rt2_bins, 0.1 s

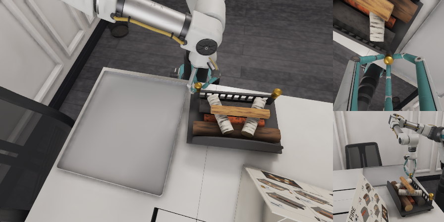R 380 -17 109, 0 0 -100, -9 -100 0, 28, tips 0 -20 199, 18 10 199, -18 10 199. Base. Camera 792 -65 694, -45 -10 -89, -9 99 -7

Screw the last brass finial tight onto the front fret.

0 128 128 128 128 128 168 215 128 128 128 128 128 128 128 128 128 128 128 128
